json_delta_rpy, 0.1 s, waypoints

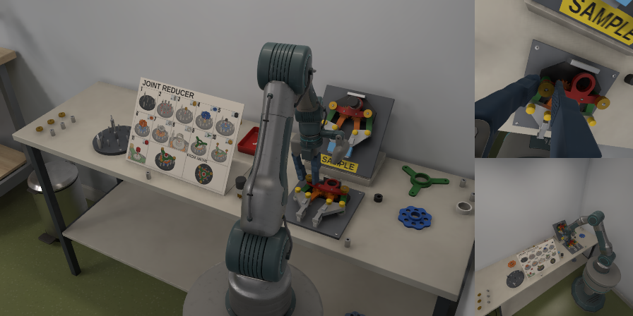R 489 159 909, 2 -10 -100, 24 -97 10, 26. Base. Camera -572 -523 1911, 59 56 -59, 66 -75 -5

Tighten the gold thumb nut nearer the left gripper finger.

{"arm": {"position": {"x": -3.0, "y": 0.5, "z": -0.3}, "rotation": {"roll": 0.1, "pitch": -0.4, "yaw": -12.5}, "grip": 0.00}, "base": {"forward": 0.2, "left": -0.6, "turn_left": 0.0}}
